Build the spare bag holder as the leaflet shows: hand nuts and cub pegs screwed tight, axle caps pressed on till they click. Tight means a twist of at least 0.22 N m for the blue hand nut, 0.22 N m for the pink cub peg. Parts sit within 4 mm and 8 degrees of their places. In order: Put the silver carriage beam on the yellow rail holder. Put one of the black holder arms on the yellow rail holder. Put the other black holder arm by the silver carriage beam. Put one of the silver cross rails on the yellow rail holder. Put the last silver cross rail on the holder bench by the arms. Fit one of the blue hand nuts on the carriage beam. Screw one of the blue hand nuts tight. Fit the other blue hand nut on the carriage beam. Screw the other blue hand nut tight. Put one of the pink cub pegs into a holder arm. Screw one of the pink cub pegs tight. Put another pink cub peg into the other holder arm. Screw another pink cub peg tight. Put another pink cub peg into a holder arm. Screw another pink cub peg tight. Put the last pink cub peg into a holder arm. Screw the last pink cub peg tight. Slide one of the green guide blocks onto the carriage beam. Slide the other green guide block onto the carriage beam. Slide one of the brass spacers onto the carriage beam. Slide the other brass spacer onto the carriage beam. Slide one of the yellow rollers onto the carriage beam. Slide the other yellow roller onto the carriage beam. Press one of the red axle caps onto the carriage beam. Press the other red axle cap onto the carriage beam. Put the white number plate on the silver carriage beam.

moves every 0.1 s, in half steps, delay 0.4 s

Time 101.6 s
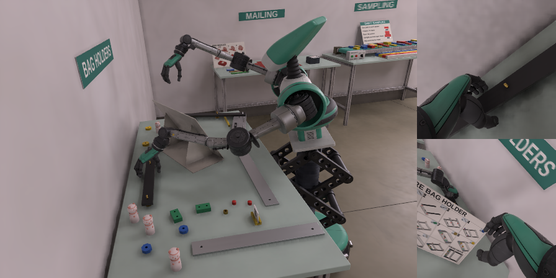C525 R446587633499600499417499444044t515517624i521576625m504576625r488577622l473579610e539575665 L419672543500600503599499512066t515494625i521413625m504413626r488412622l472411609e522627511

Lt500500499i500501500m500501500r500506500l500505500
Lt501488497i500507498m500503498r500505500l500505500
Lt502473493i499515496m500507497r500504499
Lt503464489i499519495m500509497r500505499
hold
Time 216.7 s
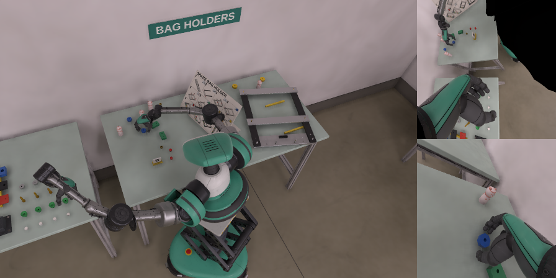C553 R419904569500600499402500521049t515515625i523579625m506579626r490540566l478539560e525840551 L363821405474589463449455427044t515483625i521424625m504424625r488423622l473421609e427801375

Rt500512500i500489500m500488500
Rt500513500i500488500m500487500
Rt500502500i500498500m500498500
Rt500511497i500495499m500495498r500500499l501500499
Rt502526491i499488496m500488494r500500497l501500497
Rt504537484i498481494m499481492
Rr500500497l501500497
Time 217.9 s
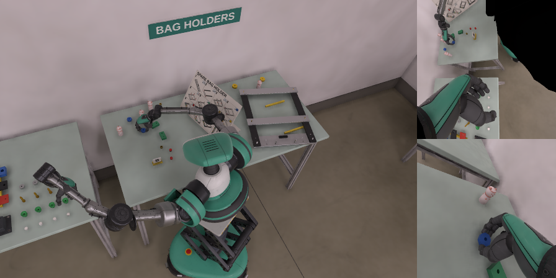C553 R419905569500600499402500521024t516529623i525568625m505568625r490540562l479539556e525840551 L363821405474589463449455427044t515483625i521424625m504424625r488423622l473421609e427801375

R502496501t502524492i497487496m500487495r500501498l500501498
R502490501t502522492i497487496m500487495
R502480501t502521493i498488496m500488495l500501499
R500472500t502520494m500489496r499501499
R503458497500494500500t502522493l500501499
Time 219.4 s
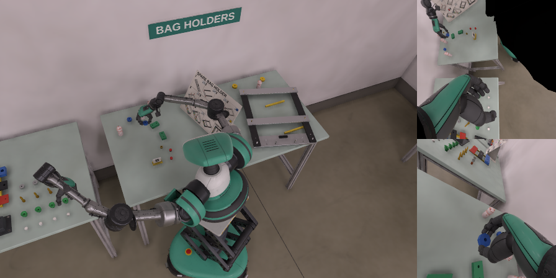C553 R426878563499600500401499483025t516527624i524567625m506567625r490542556l478541551e532832554 L363821405474589463449455427044t515483625i521424625m504424625r488423622l473421609e427801375

R538406467503434495500e464454480
R538406467508434492500t502526491m501487495e455444474
R536406464518434486500
R532418465523442485500
R526438474522456487500
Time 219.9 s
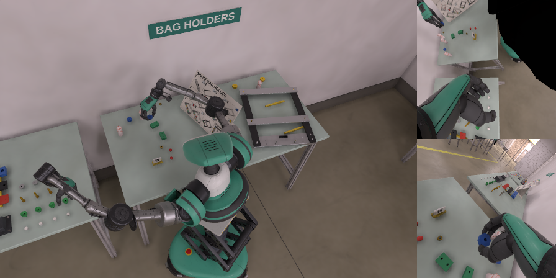C553 R435854556500600500426500432025t515527624i524567625m505567625r490542556l478541551e529826553 L363821405474589463449455427044t515483625i521424625m504424625r488423622l473421609e427801374

R516464486515474491500t502525491i498487496m499488495
R508484494
Rt502524492
hold
Rt502525491
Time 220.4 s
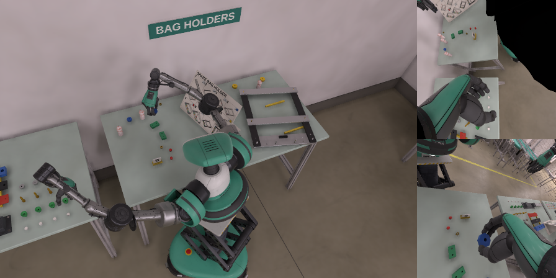C553 R444833549504599516469517406025t515527624i524567625m506567625r490542556l478541551e520813546 L362821405474589463449455427044t515483625i521424625m504424625r488423622l473421609e427801375

B500500498
B500500492
B500500482
B500500472
B500500463
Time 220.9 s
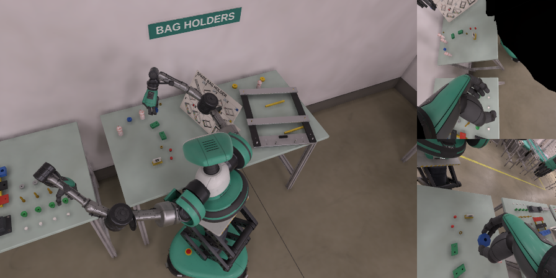C553 R445832548505598519474520405025t515527624i524567625m505567625r490542556l478541551e519812545 L363821405474589463449455427044t515483625i521424625m504424625r488423622l473421609e427801375

B500500454
B500500445
B500500437
B500500431
B500500425
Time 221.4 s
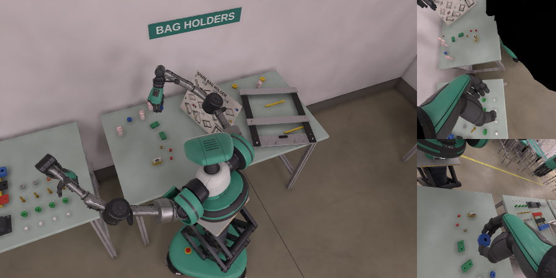C553 R454832554507598519467520408025t515527624i524567625m505567625r490542556l478541551e527812545 L361821418472589465444455430044t515483625i521424625m504424625r488423622l473421609e423801383

B500500420
B500499417
B500499415
B500500413
B500500413
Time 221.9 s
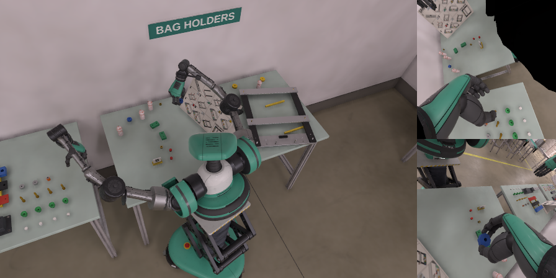C553 R483832569511598517447520417025t515527624i524567625m505567625r490542556l478541551e553812544 L362821457465589472430455445044t515483625i521424625m504424625r488423622l473421609e414801409

Rt502526491i498486495m501488495 B500500415
R499498498 B500500417
B500500420
B500499425
B500500431
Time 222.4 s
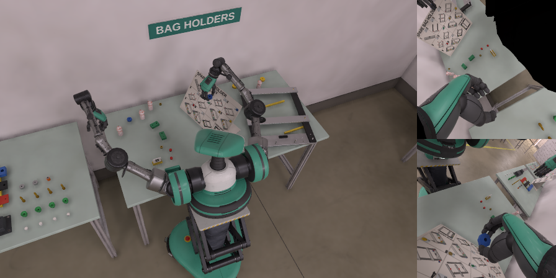C553 R531832579516598512423520439025t515527624i524567625m505567625r490542556l478541551e592812531 L380821512457589485416455471044t515483625i521424625m504424625r488423622l473421609e415801454

Rt503527490i497485496m499487495 B500500437
B500500445
B500500454
B500500463
B500500471
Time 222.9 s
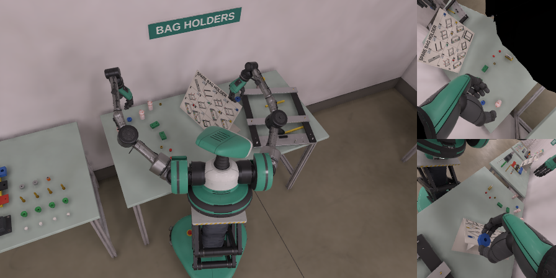C553 R568832575518598508411520460025t515527624i524567625m506567625r490542556l478541551e612812516 L405821548455589496411455492044t515483625i521424625m504424625r488423622l473421609e422801479

Rt502526491i498485495 B500500481
hold
hold
hold
hold
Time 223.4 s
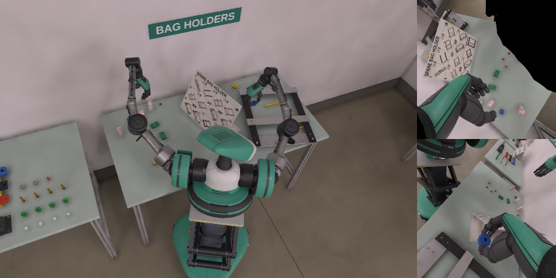C553 R590832568519598505405520474025t515528624i524567625m505567625r490542556l478541551e624812503 L424821567455589503411455506044t515483625i521424625m504424625r488423622l473421609e431801496

hold
R504516493501486499500
R508534483501472499500
R515556476499454504500
R521570470494440511500
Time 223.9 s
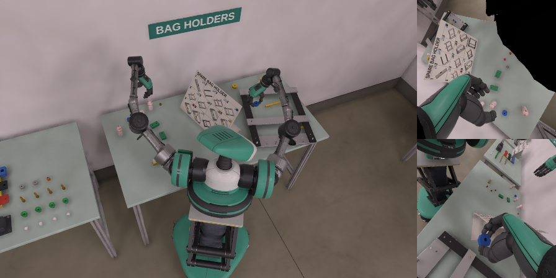C553 R591831568519598505405520476024t515528624i524567625m505567625r490542556l478541551e625812502 L426821568455589504411455507044t515483625i521424625m504424625r488423622l473421609e432801498

R524580467487432518500e516534499
R524582467482432521500e504502501
R523580469480432517500e493478499
R523580469486432511500e490478501
R520580469493432504500e494486500
